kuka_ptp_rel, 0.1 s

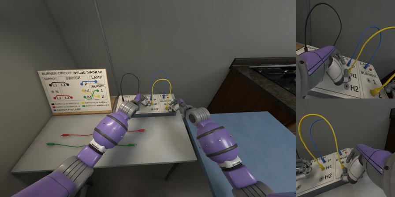R joints 22 23 -13 100 24 -45 63, 544 -159 79, 36 64 -67, 87 -49 0, 9, tips 18 30 106, 17 65 108, 6 44 74, -10 40 66. L joints 40 10 -36 83 8 -41 81, 590 -34 88, 30 -72 -62, -92 -38 -1, 9, tips 18 -30 106, 17 -65 108, 6 -44 74, -10 -40 67. Torso joints 511. Base. Head -3 44. Camera 118 -4 570, 72 -4 -69, -5 -100 0

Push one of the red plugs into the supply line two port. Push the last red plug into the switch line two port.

R: PTP_REL {A1 -0.90, A2 1.38, A3 0.43, A4 2.84, A5 0.31, A6 -2.07, A7 0.17}
R: GRIP(9.2)
L: PTP_REL {A1 -0.37, A2 3.25, A3 -0.80, A4 4.53, A5 1.31, A6 -3.42, A7 0.10}
L: GRIP(9.3)
